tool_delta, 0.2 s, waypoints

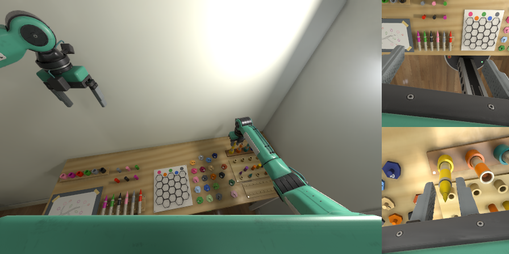R 302 779 511, 0 100 -1, 99 0 17, 30. L -366 302 367, 0 100 0, 100 0 0, 110. Base. Head 0 49. Camera 901, 0 76 65, 100 0 0

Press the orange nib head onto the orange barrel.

R499500499500500500500 L499499500 B500500500
